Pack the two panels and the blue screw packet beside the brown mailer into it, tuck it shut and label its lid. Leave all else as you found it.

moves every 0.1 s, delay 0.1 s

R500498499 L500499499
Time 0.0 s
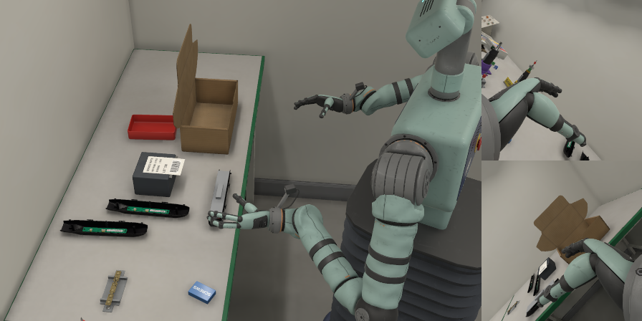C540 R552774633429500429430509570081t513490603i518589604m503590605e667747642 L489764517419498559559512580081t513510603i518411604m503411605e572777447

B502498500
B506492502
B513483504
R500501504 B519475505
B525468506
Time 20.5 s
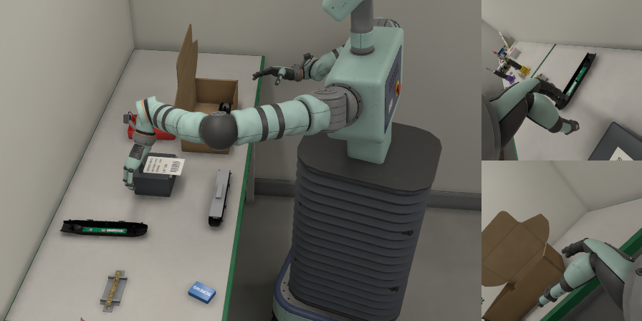C540 R522798714437501422423509563081t513490603i518589604m503590605e632764741 L422789569497599514534488593047t513491605i517431605m503431605e487722537

L466506462496485508500
L469509463496486508500
L475517469496487508500
L482525477496489508500
L490527488497494505500
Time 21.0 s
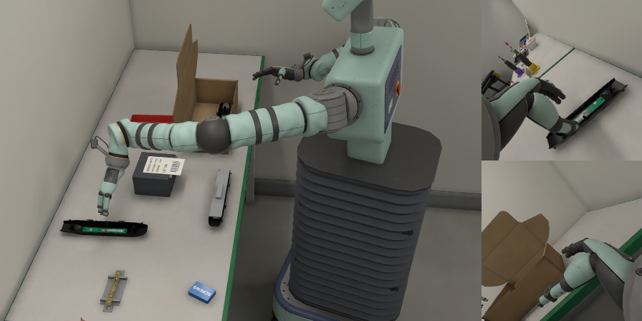C540 R522798714437501422423509563081t513490603i518589604m503590605e632764741 L405796549481598504509498600047t513491605i517431605m503431605e483730544

L496523497
L499513501
L501503501500500501500
hold
hold
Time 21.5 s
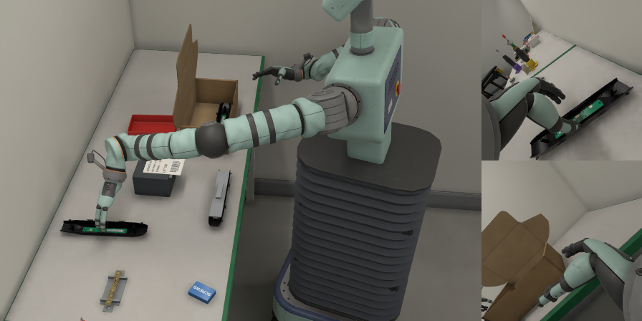C540 R522798714437501422423509563081t513490603i518589604m503590605e632764741 L403805547478598502505500600047t513491605i517431605m503431605e482738550

hold
hold
L501499501
hold
L502498501
hold
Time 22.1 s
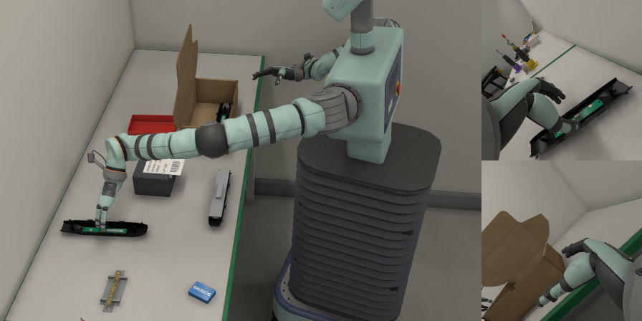C540 R522798714437501422423509563081t513490603i518589604m503590605e632764741 L403805548478598501505500600047t513491605i517431605m503431605e482738550

hold
hold
L500505498t500504500i500496500m500495500
L498513498499501501500
L498516499
L499515499
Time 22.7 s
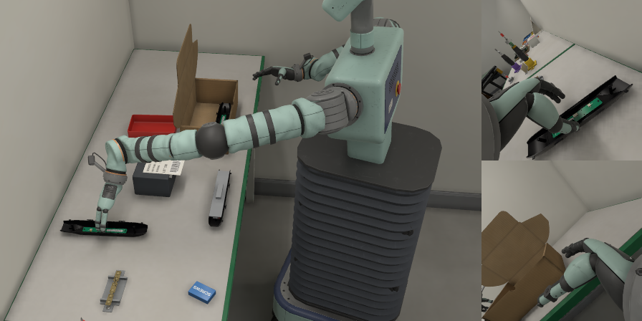C540 R522798714437501422423509563081t513490603i518589604m503590605e632764741 L402808547478597501506500600053t513493605i518428606m503428606e482741552

L500514499
L501511500
L501505500
hold
hold
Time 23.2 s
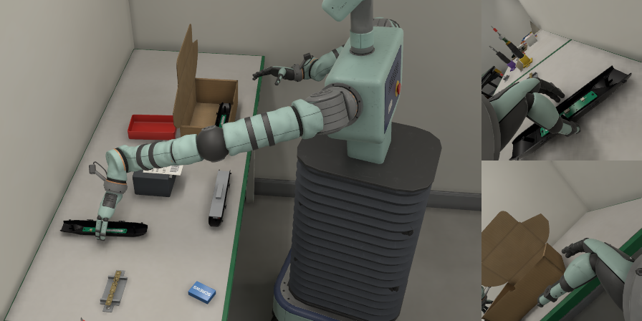C540 R522798714437501422423509563081t513490603i518589604m503590605e632764741 L402815547478597501506501600055t513495605i518427605m503427605e482746556

hold
Lt500497500i500504500m500505500
hold
Lt500497500i500504500m500505500
Lt500497500i500505500m500505500
Lt500497500i500505500m500505500
